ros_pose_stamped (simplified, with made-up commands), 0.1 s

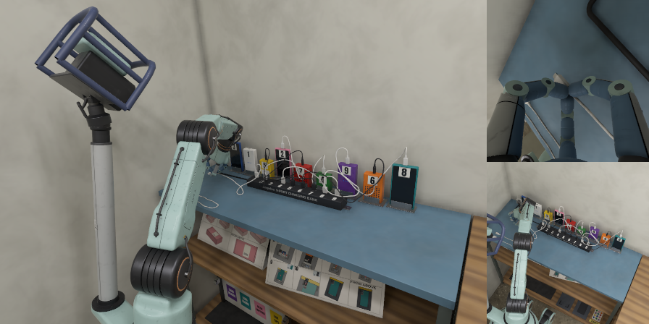R 499 373 41, -12 52 -85, 18 -83 -53, 2, tips 0 -8 131, 9 4 132, -9 4 132. Base. Camera -294 -567 527, 69 64 -34, 65 -75 -11
pose: {position: {x: 0.4987, y: 0.3727, z: 0.0406}, orientation: {x: -0.955, y: -0.103, z: 0.032, w: 0.276}}
gripper: {position: 0.0021}
thumb: {thumb_x: 0.0000, thumb_y: -0.0076, thumb_z: 0.1309}
index: {index_x: 0.0090, index_y: 0.0043, index_z: 0.1320}
middle: {middle_x: -0.0088, middle_y: 0.0042, middle_z: 0.1319}
base: {forward: 0.0000, left: 0.0000, turn_left: 0.000}

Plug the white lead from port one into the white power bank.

pose: {position: {x: 0.4988, y: 0.3730, z: 0.0406}, orientation: {x: -0.955, y: -0.103, z: 0.033, w: 0.276}}
gripper: {position: 0.0000}
thumb: {thumb_x: 0.0000, thumb_y: -0.0074, thumb_z: 0.1300}
index: {index_x: 0.0049, index_y: 0.0025, index_z: 0.1291}
middle: {middle_x: -0.0041, middle_y: 0.0025, middle_z: 0.1286}
